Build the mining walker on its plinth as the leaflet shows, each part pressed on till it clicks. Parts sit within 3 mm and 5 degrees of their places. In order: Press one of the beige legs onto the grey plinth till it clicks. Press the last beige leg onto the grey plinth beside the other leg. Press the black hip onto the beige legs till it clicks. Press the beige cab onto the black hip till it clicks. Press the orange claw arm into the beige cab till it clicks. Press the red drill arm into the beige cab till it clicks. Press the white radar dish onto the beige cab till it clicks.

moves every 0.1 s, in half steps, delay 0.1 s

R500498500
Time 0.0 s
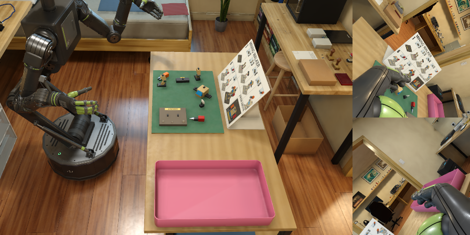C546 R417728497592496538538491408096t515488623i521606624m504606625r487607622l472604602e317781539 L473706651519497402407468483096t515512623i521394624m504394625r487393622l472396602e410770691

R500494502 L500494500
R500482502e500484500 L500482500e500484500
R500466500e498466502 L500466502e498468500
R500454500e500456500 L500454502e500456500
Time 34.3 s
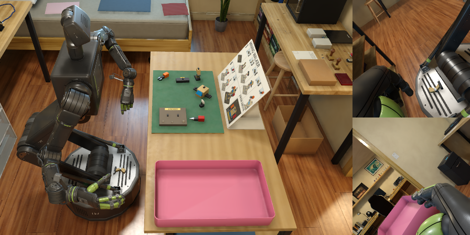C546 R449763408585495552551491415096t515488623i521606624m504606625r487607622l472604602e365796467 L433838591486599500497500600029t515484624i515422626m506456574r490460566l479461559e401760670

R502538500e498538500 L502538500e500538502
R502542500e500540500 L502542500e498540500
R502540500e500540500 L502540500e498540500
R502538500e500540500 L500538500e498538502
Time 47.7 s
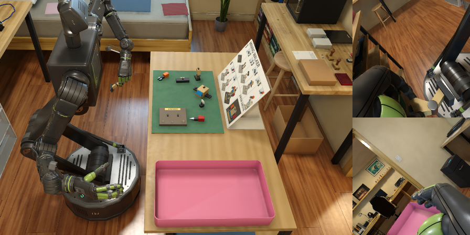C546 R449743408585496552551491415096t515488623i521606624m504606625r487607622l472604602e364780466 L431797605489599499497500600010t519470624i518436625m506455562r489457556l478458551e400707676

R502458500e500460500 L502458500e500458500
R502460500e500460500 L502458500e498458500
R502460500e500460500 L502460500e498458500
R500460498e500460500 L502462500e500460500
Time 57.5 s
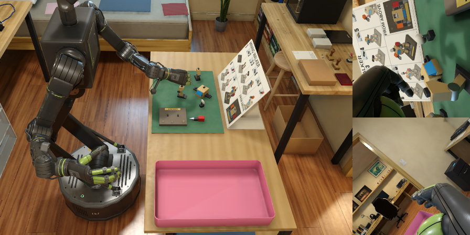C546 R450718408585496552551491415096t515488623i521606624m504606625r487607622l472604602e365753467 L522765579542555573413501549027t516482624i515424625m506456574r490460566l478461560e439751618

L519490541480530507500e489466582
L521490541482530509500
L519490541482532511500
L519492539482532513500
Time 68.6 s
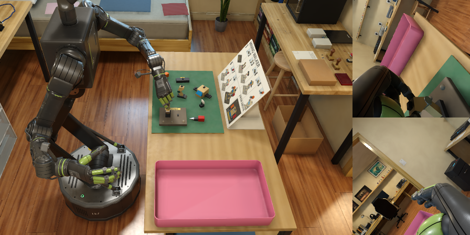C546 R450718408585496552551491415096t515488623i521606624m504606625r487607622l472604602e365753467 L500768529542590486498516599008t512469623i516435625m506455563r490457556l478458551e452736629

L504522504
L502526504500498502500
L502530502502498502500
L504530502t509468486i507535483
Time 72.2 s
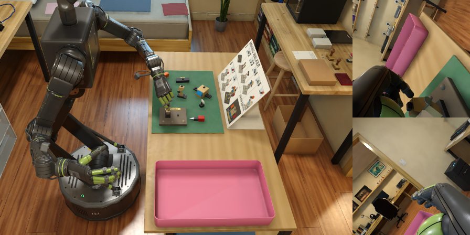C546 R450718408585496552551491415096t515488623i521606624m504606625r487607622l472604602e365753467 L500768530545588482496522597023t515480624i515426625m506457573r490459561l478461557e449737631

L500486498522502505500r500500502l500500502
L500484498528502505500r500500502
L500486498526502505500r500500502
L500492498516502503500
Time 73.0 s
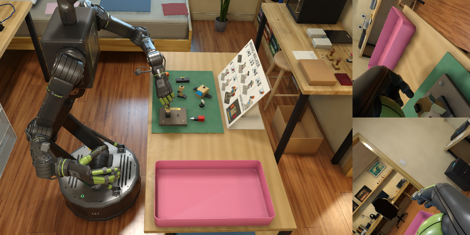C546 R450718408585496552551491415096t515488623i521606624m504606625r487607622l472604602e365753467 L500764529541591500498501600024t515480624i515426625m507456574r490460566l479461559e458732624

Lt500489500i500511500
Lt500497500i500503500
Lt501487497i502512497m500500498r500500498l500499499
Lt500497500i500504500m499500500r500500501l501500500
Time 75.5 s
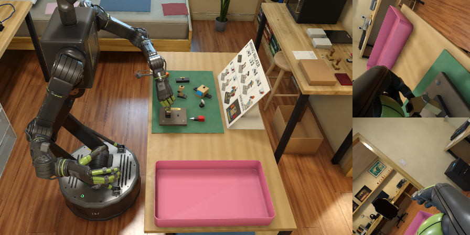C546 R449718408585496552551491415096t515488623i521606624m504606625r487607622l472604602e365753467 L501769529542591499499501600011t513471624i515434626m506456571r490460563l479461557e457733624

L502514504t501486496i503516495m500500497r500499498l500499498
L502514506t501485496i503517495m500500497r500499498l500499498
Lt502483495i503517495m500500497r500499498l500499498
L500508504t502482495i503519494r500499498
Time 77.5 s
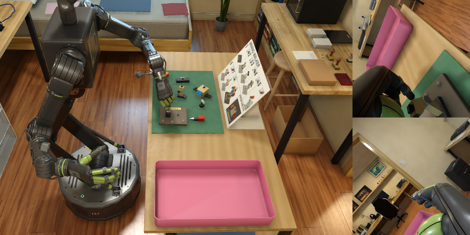C546 R450718408585496552551491415096t515488623i521606624m504606625r487607622l472604602e365753467 L500768529541591500498501600020t512477624i515429626m507455565r490458557l478459552e457733624

Lt502500500m500501505
Lm500501504r500499503l500500503
L498498502498500500500r500500502l500500502
L498496504492500500500
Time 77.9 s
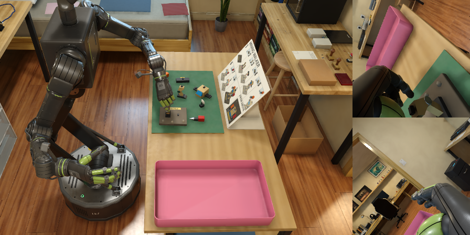C546 R450718408585496552551491415096t515488623i521606624m504606625r487607622l472604602e365753467 L500768529541591500498501600024t515480624i515426626m507456573r490459564l478460558e458733624

L498494504486502500500
L498498504484502499500m500500501r500501501
L498502504484502499500
L498502504490502500500
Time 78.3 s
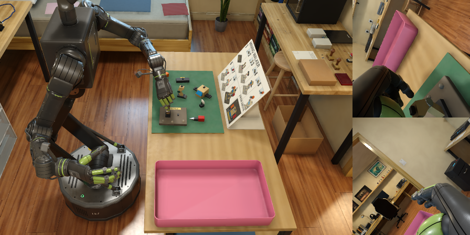C546 R450718408585496552551491415096t515488623i521606624m504606625r487607622l472604602e365753467 L500768529541591492499509600024t515480624i515426626m507456574r490460565l478461559e455734627

hold
hold
Lt500495500i500507500
hold
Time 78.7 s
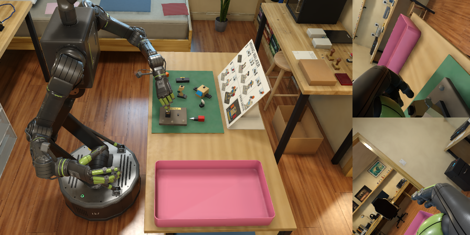C546 R450718408585496552551491415096t515488623i521606624m504606625r487607622l472604602e365753467 L500768529541590488500514599022t515479625i515428626m507456574r490460566l478461559e453735628

Lt500495500i500507500
Lt500495500i500507500
Lt500496500i500507500
Lt500499500i500503499
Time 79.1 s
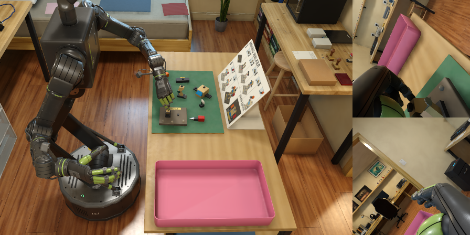C546 R450718408585496552551491415096t515488623i521606624m504606625r487607622l472604602e365753467 L500768529541590488500514599013t515474625i515436626m507456574r490460566l478461559e453735628

Lt501488497i502513496m500500499r500499499
Lt502475491i504524490m500500497r500500497l501500497
Lt504467486i506531485
Lt504468487m500500497r500500497
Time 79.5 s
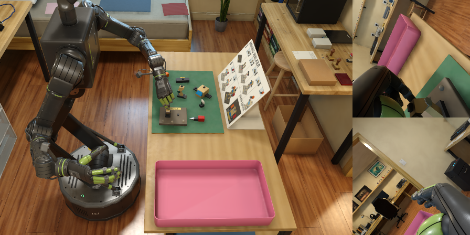C546 R450718408585496552551491415096t515488623i521606624m504606625r487607622l472604602e365753467 L500768529541590488500513599010t515472624i515438625m507456572r490460563l479461557e453735628

Li506532485m500500497r500500497l500500498
Lm500500497l500500498
Lm500500497r500500497l500499498
hold
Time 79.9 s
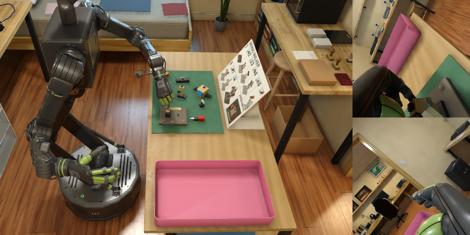C546 R450718408585496552551491415096t515488623i521606624m504606625r487607622l472604602e365753467 L500768529541590488500514599010t515472624i516438626m507456568r491460560l479460554e453735628

L500496502m500500497r500499497l500499498
L500494502
L500494502m500500497l500499498
Lm500500497r499499499
hold
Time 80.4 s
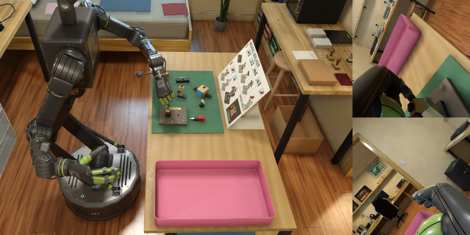C546 R450718408585496552551491415096t515488623i521606624m504606625r487607622l472604602e365753467 L500768529541590488500514599010t515472624i516438626m507456565r491459557l478459552e454735628

hold
L500494502t504468487m500499499r500499499
L500490502
L500490502
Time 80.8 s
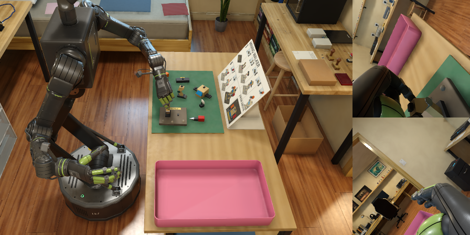C546 R450718408585496552551491415096t515488623i521606624m504606625r487607622l472604602e365753467 L500767529541590488500514599010t515472624i516438626m507456563r490458557l478458551e454734628

L500490502
hold
hold
hold
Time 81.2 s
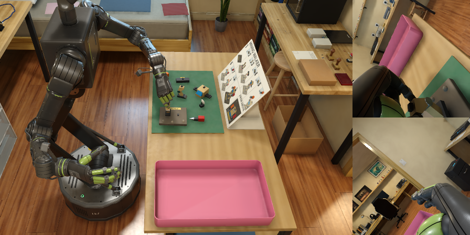C546 R450718408585496552551491415096t515488623i521606624m504606625r487607622l472604602e365753467 L500766529541590488500514599010t515472624i516438626m507455562r490458556l478458551e454734628

L500498506492496502500
L502500510486492502500
L500502508490494502500
L498504504
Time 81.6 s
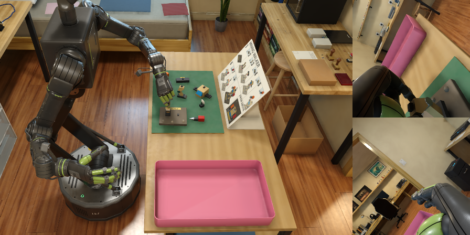C546 R450718408585496552551491415096t515488623i521606624m504606625r487607622l472604602e365753467 L500766530541590484497519598010t515472624i516438626m507455562r490458556l478458551e452735630

L500504502
L500508502
L498508502
L498506502
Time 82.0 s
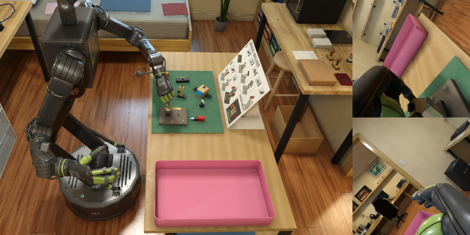C546 R450718408585496552551491415096t515488623i521606624m504606625r487607622l472604602e365753467 L500767530541590483496520598010t515472624i516438626m507455562r490458556l478458551e451736630

L500504502
hold
hold
L502506500500498500500t505465485i506534483r500499500
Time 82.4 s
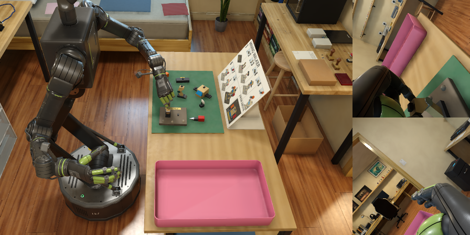C546 R450718408585496552551491415096t515488623i521606624m504606625r487607622l472604602e365753467 L500768530541590483496520598010t515472624i516438626m507455562r490458556l478458551e451736630

L504516500t506463483i507536481
L502522500502498502500t506462483i507537481
L502528502502498502500t507463483i508537480
L504532502502498502500
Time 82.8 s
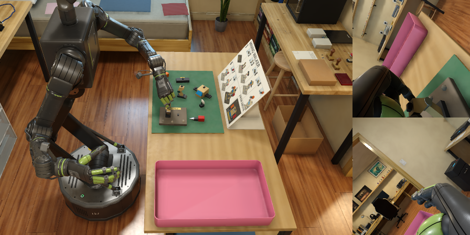C546 R449718408585495552551491415096t515488623i521606624m504606625r487607622l472604602e365753467 L501769530541590483495520598010t514471624i515437626m507455562r490457556l478458551e451737629

L504534502t506463484i508538480
L502534502502498504500
hold
hold
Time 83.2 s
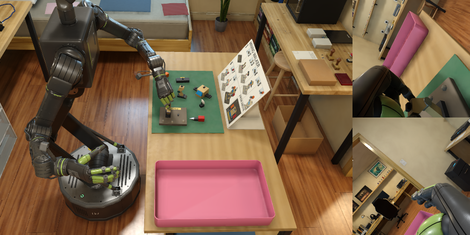C546 R449718409585495552551491415096t515488623i521606624m504606625r487607622l472604602e365753467 L501769530542589483494521598010t512471623i515437626m507455562r490457556l478458551e450738629

L498538508498500494500
L492540510494500488500
L494540502506500492500
L498538496516500499500
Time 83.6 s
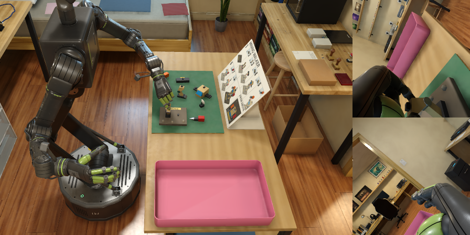C546 R449718409585495552551491415096t515488623i521606624m504606625r487607622l472604602e365753467 L500769530548586480495525597009t511470623i515436626m507455562r490457556l478458551e447740631

L496538502506500496500
L494538510492502492500
L497538516486502502500
L505536516487502516500
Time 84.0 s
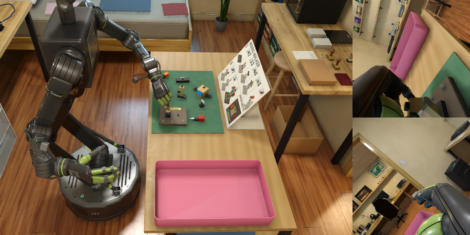C546 R449718408585495552551491415096t515488623i521606624m504606625r487607622l472604602e365753467 L499770530554581479498527596008t509468623i515434626m507455562r490457556l478458551e443742633

L512532508501500522500
L514530500515500521500
L506532498516500509500
L498532500508500494500
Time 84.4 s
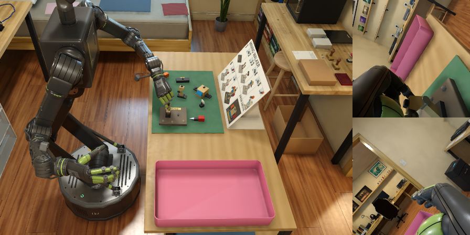C546 R449718409585495552551491415096t515488623i521606624m504606625r487607622l472604602e365753467 L500770531545586477495528596007t510465622i514431626m507455562r490457556l478458551e447738632

L496524502506502496500
L500512502508502504500
L502500500508502506500e520484499
L502492500506504506500
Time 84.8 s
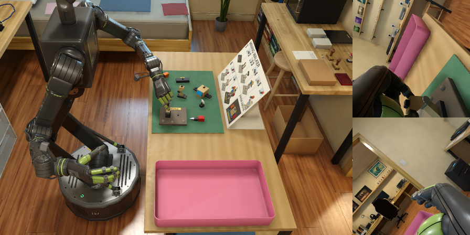C546 R449718408585495552551491415096t515488623i521606624m504606625r487607622l472604602e365753467 L499770530547586479497526597007t510465622i514432626m507455562r490457556l478458551e447739632

L500490502
L500490502
hold
hold
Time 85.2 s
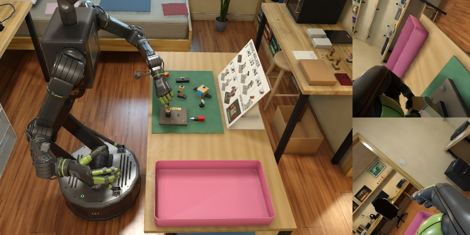C546 R450718408585496552551491415096t515488623i521606624m504606625r487607622l472604602e365753467 L500768530544588481497523597008t513467623i515433626m507455562r490457556l478458551e450736632

L500498502t505467484
hold
L500498502t505468485i508541481
L498494502t504470486i507539482
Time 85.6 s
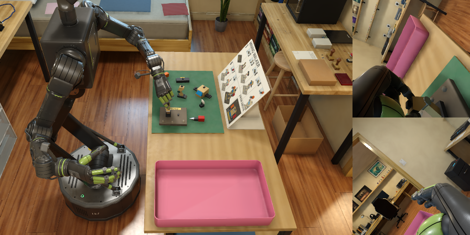C546 R450718408585496552551491415096t515488623i521606624m504606625r487607622l472604602e365753467 L500768530544587481498523597008t513467623i515433626m507455562r490457556l478458551e450736632

L498492502
L500490502t504471487i506537483
L500490502
Lt507471488i505534485
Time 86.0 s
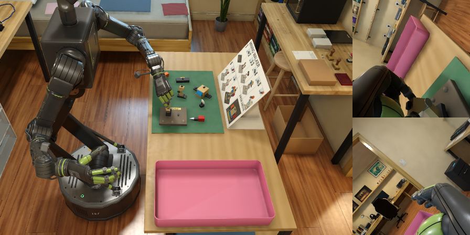C546 R450718408585496552551491415096t515488623i521606624m504606625r487607622l472604602e365753467 L499766530545587481498523597009t510469623i517435626m507455562r490457556l478458551e451735632

hold
hold
L500498502496494502500
L500498504494490504500i506532486
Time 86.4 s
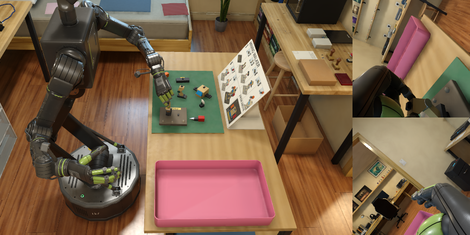C546 R450718408585496552551491415096t515488623i521606624m504606625r487607622l472604602e365753467 L500766530545587481497523597009t510469623i515436626m507455562r490457556l478458551e450736632

L500500504490486506500
L502500504488484508500
L500500504488486506500
L500498502490488504500
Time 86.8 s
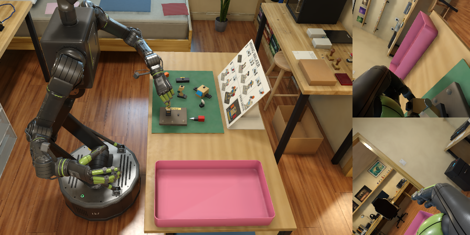C546 R450718408585496552551491415096t515488623i521606624m504606625r487607622l472604602e365753467 L500766530542588478485530594009t511469623i515436626m507455562r490457556l478458551e446740632

L500500502494490502500
L500500502496492502500
hold
hold
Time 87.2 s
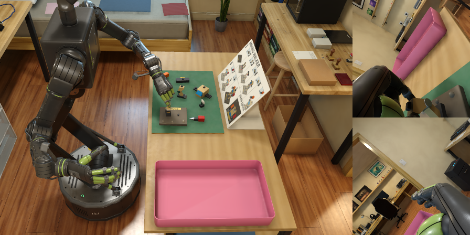C546 R450718408585496552551491415096t515488623i521606624m504606625r487607622l472604602e365753467 L500766530542588477479534592009t511469623i515436626m507455562r490457556l478458551e444742632

hold
L500498502504506498500
L500498502508512498500
L500500502508512500500
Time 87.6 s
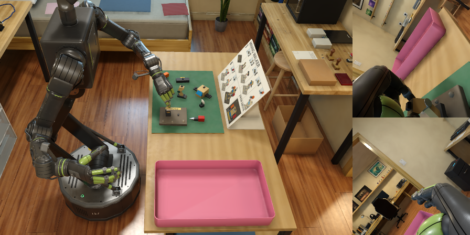C546 R449718408585496552551491415096t515488623i521606624m504606625r487607622l472604602e365753467 L500766530542588478481532593009t511469623i515436626m507455562r490457556l478458551e444742632

L500500502506508500500
hold
hold
hold
L498500502500502500500
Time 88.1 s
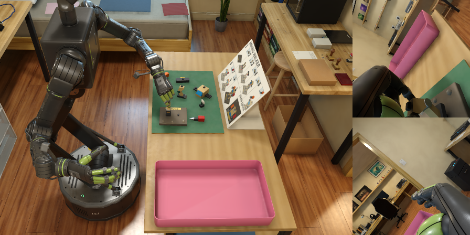C546 R450718408585496552551491415096t515488623i521606624m504606625r487607622l472604602e365753467 L500766530541589479486529595009t511469623i515436626m507455562r490457556l478458551e447739632

hold
L500500502
L500502502
L498504502
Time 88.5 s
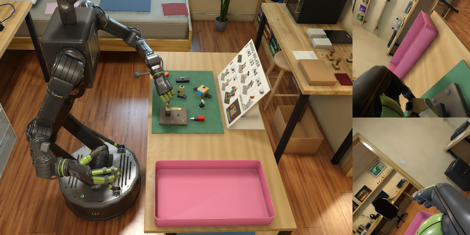C546 R450718408585496552551491415096t515488623i521606624m504606625r487607622l472604602e365753467 L500767531541589479487529595009t511469623i515436626m507455562r490457556l478458551e448738632

L498506502
L500508502t506469487
L500506502
hold
